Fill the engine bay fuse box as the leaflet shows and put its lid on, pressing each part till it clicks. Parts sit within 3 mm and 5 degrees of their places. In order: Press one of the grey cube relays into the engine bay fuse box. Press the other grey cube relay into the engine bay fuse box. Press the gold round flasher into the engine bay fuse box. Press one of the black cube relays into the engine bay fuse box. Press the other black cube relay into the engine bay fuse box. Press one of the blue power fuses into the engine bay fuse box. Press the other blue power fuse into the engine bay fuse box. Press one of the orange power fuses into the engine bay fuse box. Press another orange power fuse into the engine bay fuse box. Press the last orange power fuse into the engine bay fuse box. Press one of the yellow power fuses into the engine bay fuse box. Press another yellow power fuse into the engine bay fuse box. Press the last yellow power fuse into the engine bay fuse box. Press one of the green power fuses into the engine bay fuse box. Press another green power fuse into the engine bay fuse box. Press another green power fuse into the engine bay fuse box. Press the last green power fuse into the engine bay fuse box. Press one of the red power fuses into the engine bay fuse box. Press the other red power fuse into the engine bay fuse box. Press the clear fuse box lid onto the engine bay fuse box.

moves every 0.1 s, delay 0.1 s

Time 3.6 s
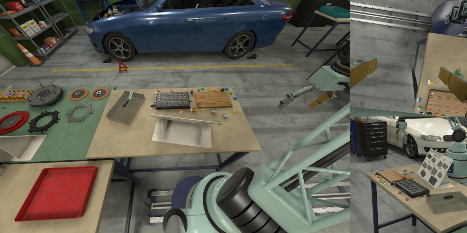C554 R673629357500600500400500496176e614457304

hold
R498499501500497500500
R495497502500493500500
R490495503499489499500
R486494504499486499500
R482493506499483499500
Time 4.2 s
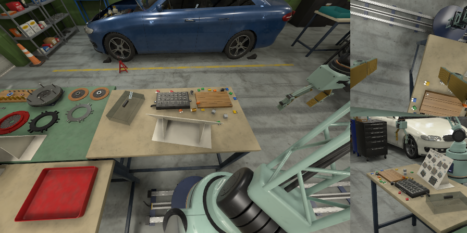C554 R669627358501600499402501481176e611456303

R479492507499482499500
R475491508498482499500
R473490509498482499500
R471490510499482500500
R469490510499482500500
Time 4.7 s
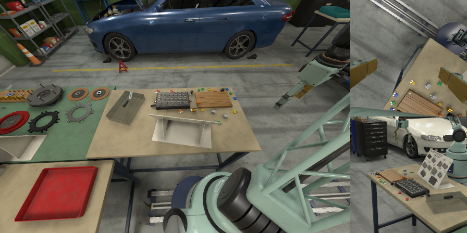C554 R656622363504600498414503449176e600451303

R467490510499482500500
R465490511498482500500
R464489512498482500500
R462489512499482500500
R460489513499482501500
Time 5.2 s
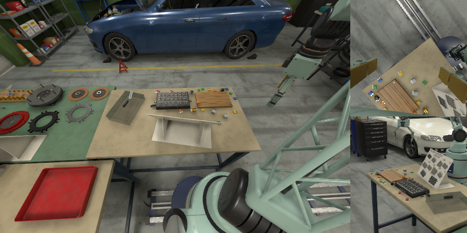C554 R637617369508600497436503423176e587447302

R460488513499482501500
R458489514499482501500
R457489514499482501500
R456489515499482501500
R456489515499481501500
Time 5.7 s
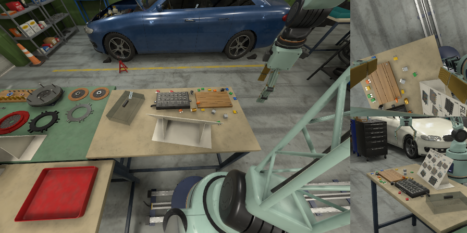C554 R615610376511599497466501406176e574444300

R455489514499481501500
R455488515499482501500
R455489515499482501500
R454490515498482501500
R454490515499482501500
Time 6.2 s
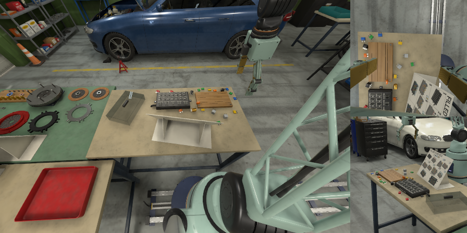C554 R591604384514599499500499400176e562442299

R455489516499482502500
R455489515499482502500
R456490515499482501500
R456491514499482501500
R457490515499482501500
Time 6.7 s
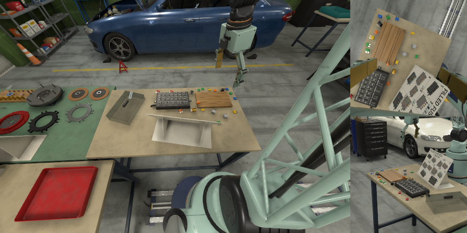C554 R568599392516599501534496406176e553442298

R458491515499482501500
R458492514499482501500
R460492514499482502500
R462493513498482501500
R463493513499481501500
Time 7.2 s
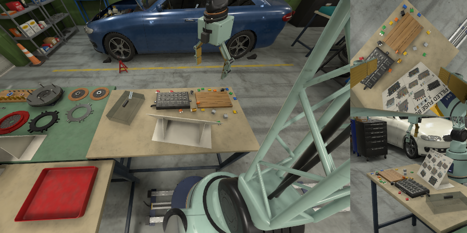C554 R546594399517598504563492423176e545443300

R464494512499481501500
R467494511499482501500
R469496511499482501500
R471496511499482501500
R473496510499482501500
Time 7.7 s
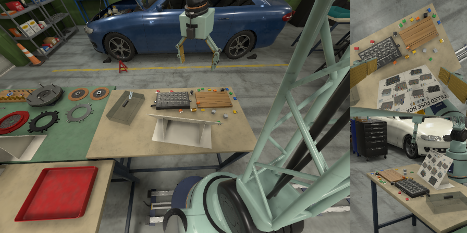C554 R529591405516598507585489449176e538444303

R475497509499482500500
R477498507499482500500
R482499505499484500500
R487499505500487501500
R490499504500489501500
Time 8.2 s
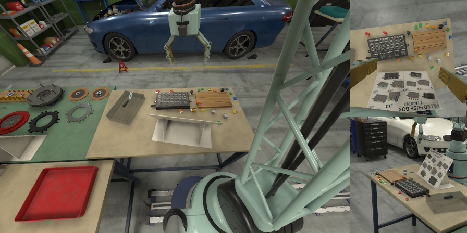C554 R518590409515598509597487478176e535445304

R493499502500492501500
R496500502500495500500
hold
hold
hold
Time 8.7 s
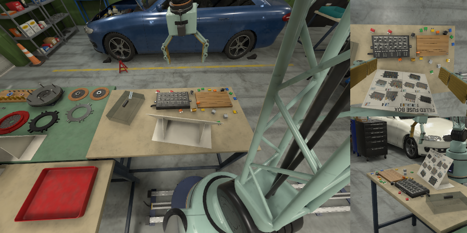C554 R516590410515598510598487486176e534445304

R500501500
R500504500e501503499
R500509500e501508499
R500514500e501514499
R500519500e501519499
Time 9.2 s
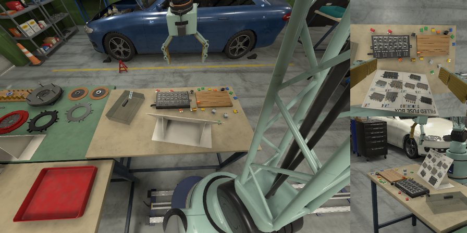C554 R516590410514598511598487486176e534445305

R500524500e500522500
R500528500e500523502
R500525500e500522501
R500522500e501521499
R500520499e501521499
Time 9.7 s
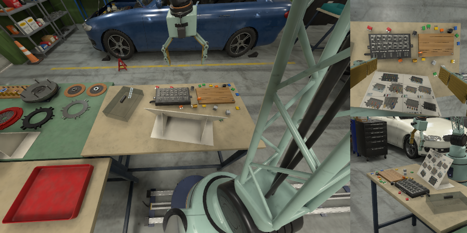C554 R516591410515598510598487486176e534446305

R500521500e501521499
R500522500e501521500
R500522500e500521500
R500521500e501521499
R500520500e501521499
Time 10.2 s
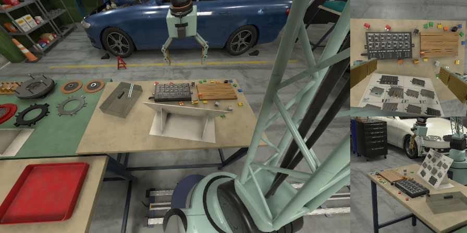C554 R516592410515598510598487486176e534446305

R500521500e501521499
R500523500e500521500
R500522500e500521500
R500520500e501521499
R500521500e501521499
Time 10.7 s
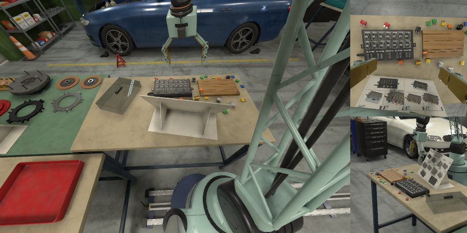C554 R516592410515598510598487486176e534446305

R500521500e501521499
R500520500e501521499
R500517500e501520497
R500512500e501517497
R500506500
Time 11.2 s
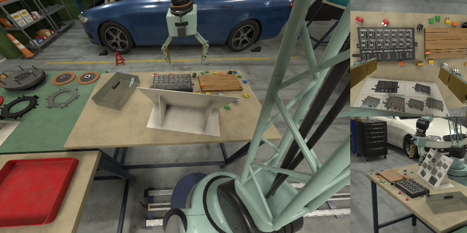C554 R516590409515598510598487486176e534445304

hold
hold
hold
hold
R502501500500500501460
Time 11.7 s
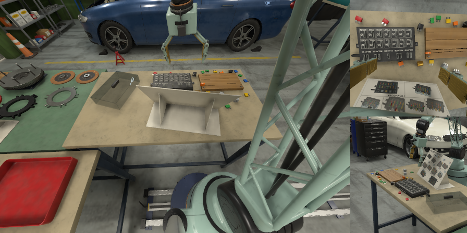C554 R516590410515598510598487486176e534445304

R511502497502502502460
R522505494504504503460
R534510490504505503460
R541516489503507503460
R545519488502508502460
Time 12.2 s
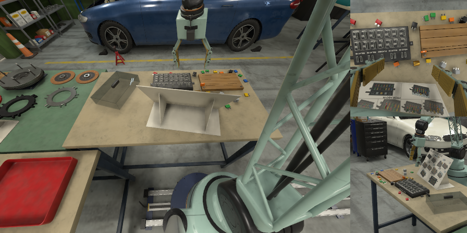C554 R529594406511598514597493478129e541443300

R546521488502509501460
R546523488501509501460
R546524487500509500460
R545525488500509500460
R544527488500509500470
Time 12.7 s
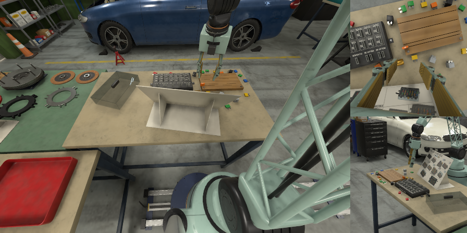C554 R553606400509599514593497463057e550443301

R544528487500510500500
R542528488500510500500
R537525490500508499500
R531523492501507499500
R522519495501506499500
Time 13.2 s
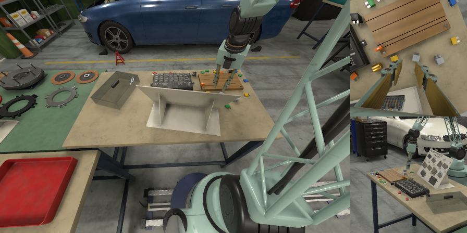C554 R574620394508599514586500449041e559446308

R514513496501504499500
R506506498
hold
hold
R500507501
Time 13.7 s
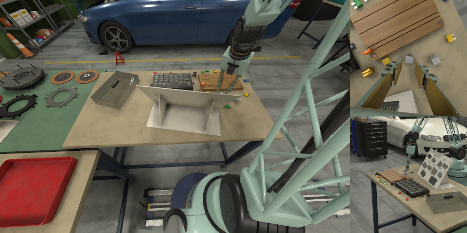C554 R577624393509599515584501446041e560446310

R501513501
R501518502
R500517501
R500516500
R500513500
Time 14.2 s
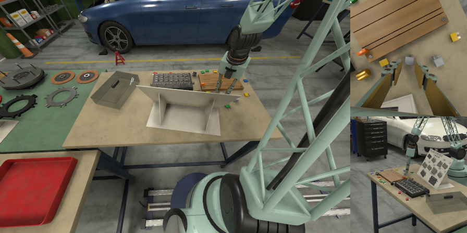C554 R578632393509599514584500446041e561450317

R500508499
R500505500
R500502500
hold
hold
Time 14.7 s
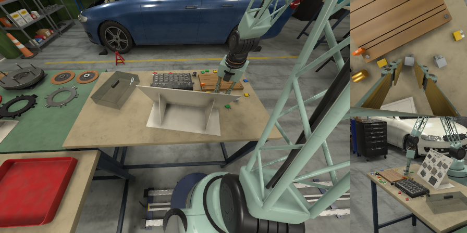C554 R578635393509599514584500446041e562451319

R500500500500500500481
hold
hold
hold
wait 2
R499495500500501501494
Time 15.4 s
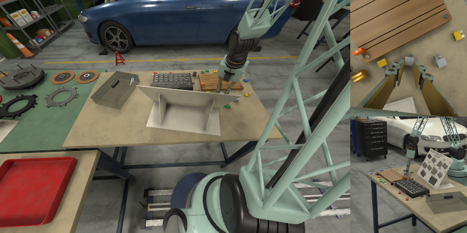C554 R578635393509599514584500446027e562451319

R497487501499502502500
R490482502497505505500
R481482504494508509500
R470482506493511512500
R461482509493512514500
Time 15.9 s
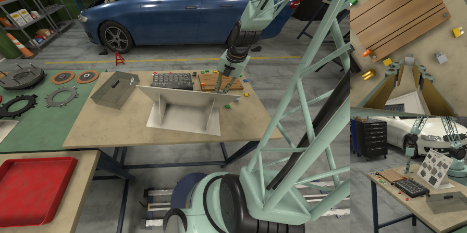C554 R572627394502600509578504438027e561449316

R455483510493512515500
R451484511492512516500
R448484511493511516500
R446485512493511515500
R446487512494511515500
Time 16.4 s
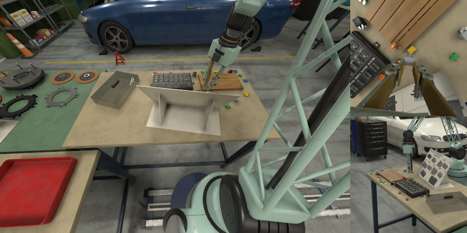C554 R548618400481598498561510421027e557451320

R446489512494511515500
R446490512494511515500
R445491513494511515500
R445493512493512515500
R445494512493512516500
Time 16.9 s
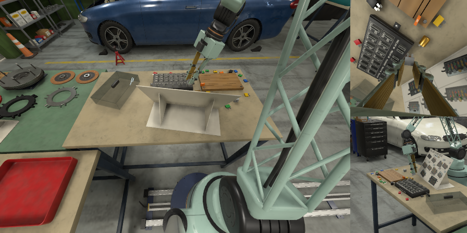C554 R519613406460591493542511410027e552455327

R447496512494512516500
R449498512494513516500
R454501511493513516500
R459503509493513516500
R466505508494513515500
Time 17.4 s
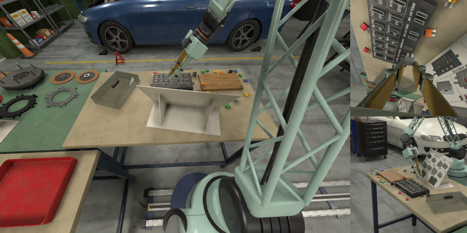C554 R493611412439579493519506402027e548461337

R475506505495512513500
R485509504496508510500
R493513501498504506500
R498512500499502503500
hold
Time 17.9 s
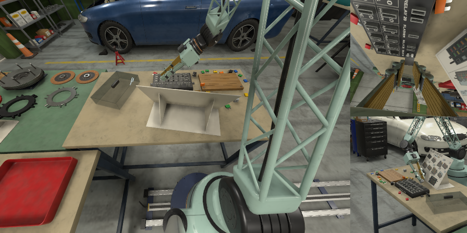C554 R483616414426567497504500400027e549466345

R500501500
hold
hold
R500503500
R499506500
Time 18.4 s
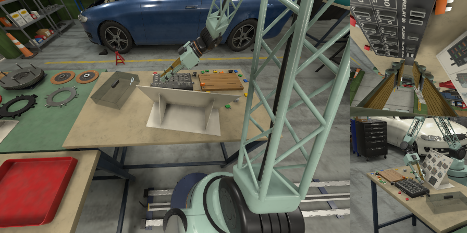C554 R483617414426567497504500400027e549467345

R499507500
R500506500
R504504500
R507503500
R510503500
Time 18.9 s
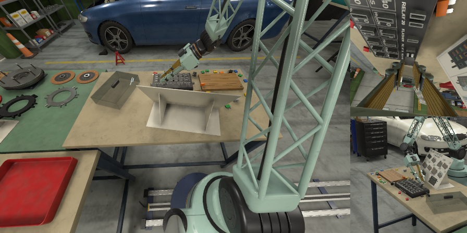C554 R484620415425566497504500400027e549468347

R511503500
R511504500
R510504500500500499490
R507505501
R505505501
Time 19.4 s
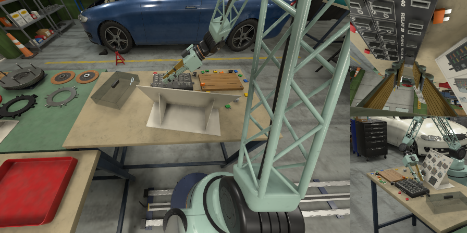C554 R488621415424565497504500400028e552469349

R503506500500500502500
R503507500500501506500
R502511500
R500513500499500500500
R498513500
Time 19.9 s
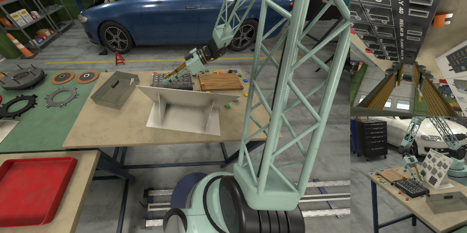C554 R489622415419558498503501400027e555474354

hold
hold
R499504500500500498500
R499499500
R499498500
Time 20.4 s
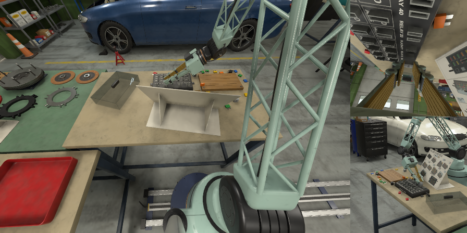C554 R489623415420559497504500400027e555473353

R499498500
hold
hold
R500498500500500501510
R500498500500500501507
hold
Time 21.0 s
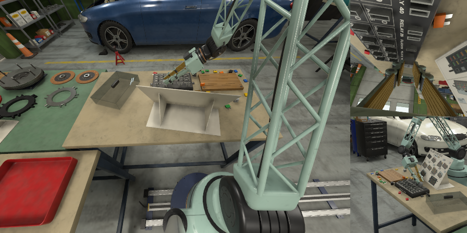C554 R488623415421561497504500400027e554472352

hold
hold
hold
R500495500
R501486500500501500500
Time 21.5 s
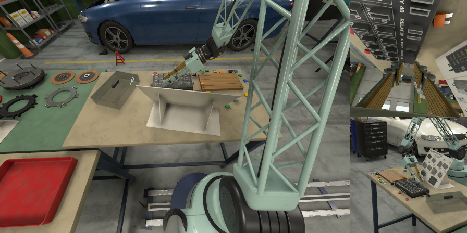C554 R488622415420560497504500400034e554472352

R506482498499505498500
R513488496496510496500
R521494495495514495507
R527497494494515494500
R533496492494516493500
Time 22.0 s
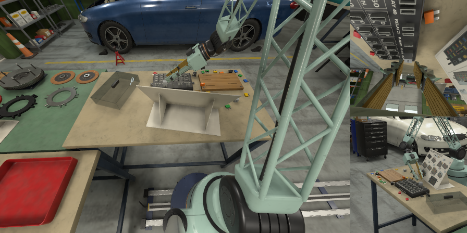C554 R495616413424564506488495401034e557463340

R537498491494516493500
R540498490493516493500
R544499489493516492500
R547500488493515492500
R549500488493515492500
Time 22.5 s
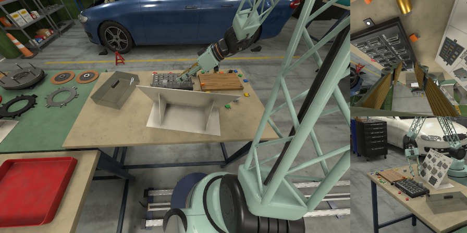C554 R516615408435573520458487410041e563454325

R551501488493515492500
R552501487493515491500
R553503487493515491500
R552503487493515491500
R552503487493515492500
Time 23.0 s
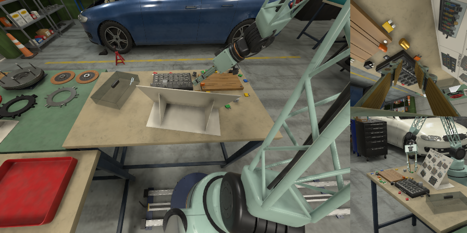C554 R543615401450582527433483427041e569448312

R551503487493515492500
R552504488493516491500
R551505487493516491500
R551506487493516491500
R549505488492516491500
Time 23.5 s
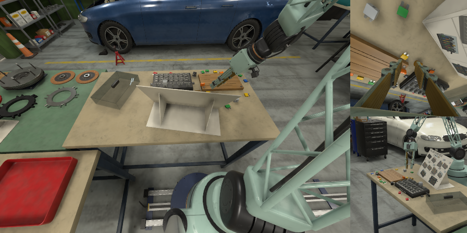C554 R570617394467590529414485451041e574445303

R546505489492516491500
R543506490492516490500
R539507490493516490500
R535507492493516491500
R529507493493515492500
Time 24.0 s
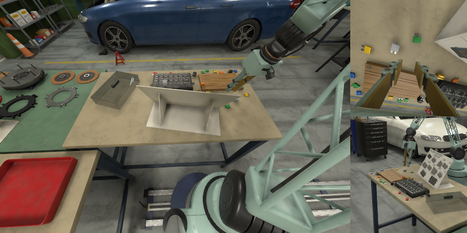C554 R593620388486596525402491480041e576445301

R522506495494514492500
R515504497495511493500
R510503498496508494500
R506503499
R502501499499502498500
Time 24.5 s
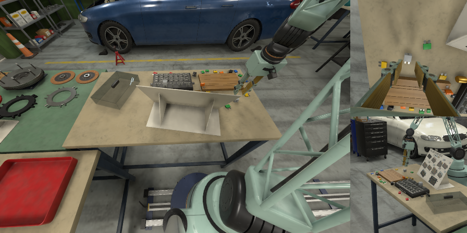C554 R602622385499598518400499500041e575445303

hold
hold
R500506500
R500513500500499500500
R500518501
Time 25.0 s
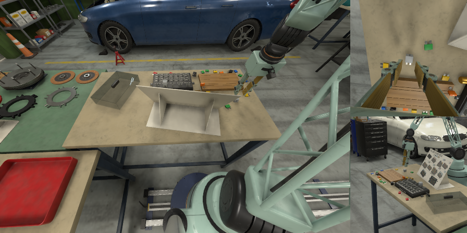C554 R602624385500598518400500501041e576446306

R500518500
R500516500
R500512500
R500508500
R500505500
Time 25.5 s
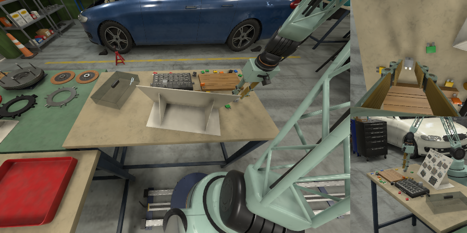C554 R602632385500598518400500500041e578449312

R500502499
hold
R500500500
R500500500500500500481
hold
hold
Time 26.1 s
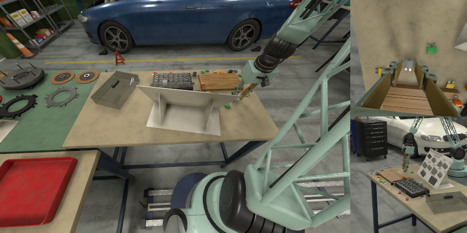C554 R602633385500598518400500500041e578450312

hold
hold
hold
R500499500499500500494
R498493501499502501500
R496487501498504502500
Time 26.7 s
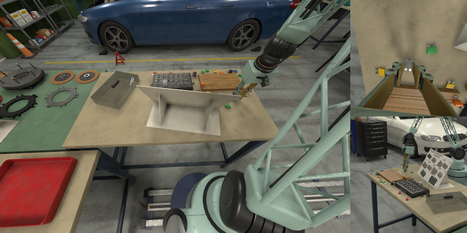C554 R602633385500599517400500501027e578449311

R491487503495508504500
R485491505493511506500
R479493507491513508500
R475492508492514509500
R472493511492514509500
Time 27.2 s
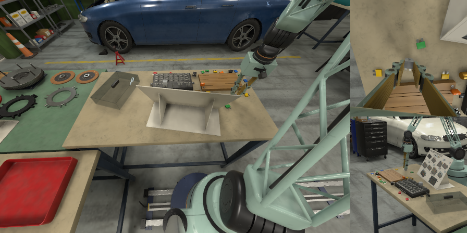C554 R595626388494600507402493520027e575450313

R469493511492514510500
R465492512492514510500
R463492512492514510500
R461493513492514510500
R460493514492515511500
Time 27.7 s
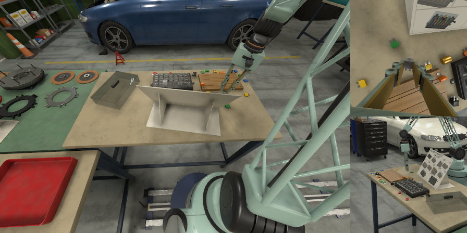C554 R577622393481598496413485546027e572453321

R458494515492515511500
R457494514492515511500
R457494515493515511500
R458494514493515511500
R457495515492515511500
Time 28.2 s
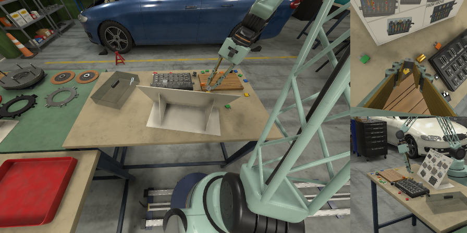C554 R555619401464593489431482570027e568457330

R458495514492515511500
R459496515493515511500
R460496514493515511500
R462497513493515511500
R464498513493515510500
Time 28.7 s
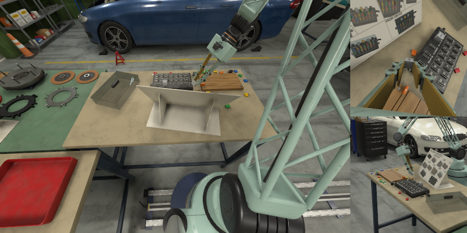C554 R534616408447584487455485588027e565462337

R467499512492516510500
R470499511492516510500
R474500510493515511500
R478502508493515510500
R483502507494514509500
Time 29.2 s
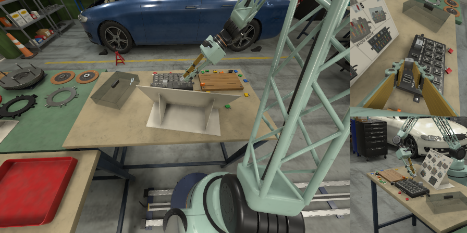C554 R518616414433573491482495598027e565466344

R488503505495511507500
R494508503497507505500
R498511501
R500508500
hold
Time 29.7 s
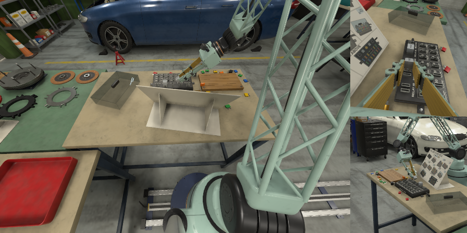C554 R513619416426567496495500600027e566469348

hold
hold
R500503500
R499506500
R499507500
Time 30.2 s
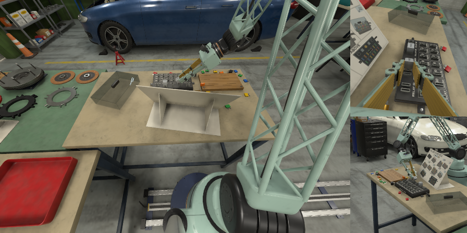C554 R513620416426567497495500600027e566470348

R501506500
R504505500
R507505500
R509504501
R511504501
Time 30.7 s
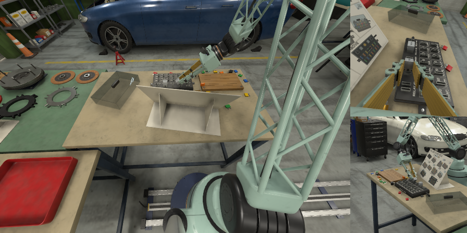C554 R514623416425566497496500600028e568472350

R510504501
R509504500500500498490
R506504500
R504504500
R503505500500500503500
